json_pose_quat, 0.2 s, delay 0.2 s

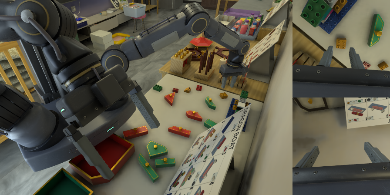R 494 -51 437, 63 12 -77, -19 98 0, 110. L 323 713 87, 0 -1 -100, -57 -82 1, 39. Base. Camera 662 -158 692, -59 51 -63, 67 74 -3
{"right": {"position": [0.494, -0.051, 0.437], "rotation": [0.337, -0.091, 0.937, 0.031], "gripper": 0.110}, "left": {"position": [0.323, 0.713, 0.087], "rotation": [0.003, 0.954, -0.299, 0.000], "gripper": 0.039}, "base": [0.000, 0.000, 0.000]}

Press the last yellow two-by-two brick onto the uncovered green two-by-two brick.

{"right": {"position": [0.494, -0.052, 0.437]}, "left": {"position": [0.320, 0.716, 0.079], "rotation": [0.000, 0.954, -0.299, 0.001], "gripper": 0.036}}
